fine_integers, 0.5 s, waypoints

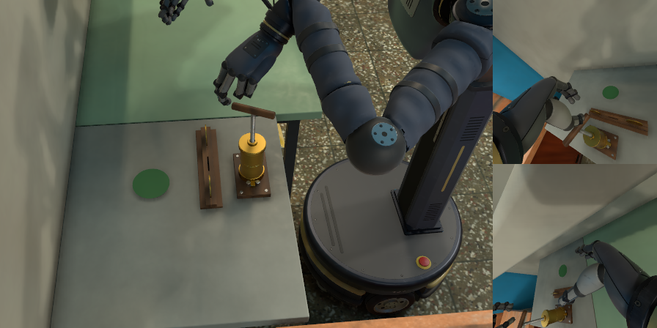R 601 -81 253, 7 96 -29, 91 -18 -38, 96, tips 15 -12 123, 21 106 124, 4 106 125, -13 107 122, -28 104 102. L 521 210 266, 19 -1 -98, -76 -64 -14, 30, tips 15 -24 125, 24 -69 126, 7 -69 126, -10 -40 66, -21 -39 60. Camera 593 1014 1057, -8 -62 -78, -99 11 1
60092,-8103,25326,-16663,-10129,-8454,9600,1493,-1202,12307,2112,10563,12425,394,10632,12533,-1255,10667,12163,-2815,10435,10223,52072,21023,26591,-27674,13017,-2782,2981,1517,-2429,12457,2363,-6943,12576,652,-6878,12557,-997,-3999,6616,-2138,-3894,5955

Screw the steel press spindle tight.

60067,-8102,25353,-16662,-10139,-8458,9600,1492,-1200,12307,2112,10562,12425,393,10631,12533,-1256,10666,12164,-2815,10434,10224,48560,21864,24224,-30581,7149,-204,2992,1533,-2414,12469,2358,-6945,12581,650,-6894,12566,-1000,-4003,6631,-2068,-3895,5957
